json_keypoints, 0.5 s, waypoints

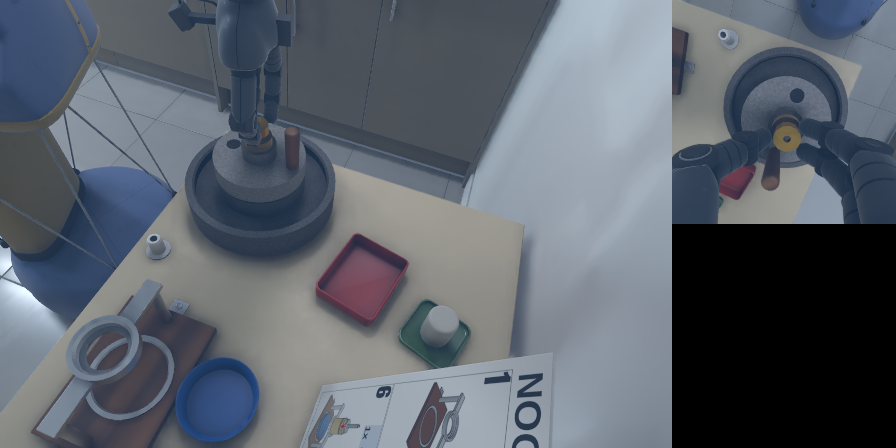R 608 -395 176, 0 0 -100, 11 99 0, 28, tips 0 -25 176, 15 26 178, -15 25 178. Camera 679 -870 577, 7 60 -80, 100 -2 8
{"arm": {"points": [608.1, -395.4, 295.6, 604.8, -419.4, 175.6, 610.3, -371.3, 175.6], "thumb": [0.0, -25.3, 176.3], "index": [15.2, 25.8, 178.5], "middle": [-15.2, 25.4, 177.8]}}

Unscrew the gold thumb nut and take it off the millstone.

{"arm": {"points": [606.9, -393.1, 295.6, 587.8, -402.5, 175.8, 623.6, -384.0, 175.4], "thumb": [0.0, -21.9, 176.3], "index": [15.2, 19.8, 177.5], "middle": [-15.2, 21.3, 177.8]}}
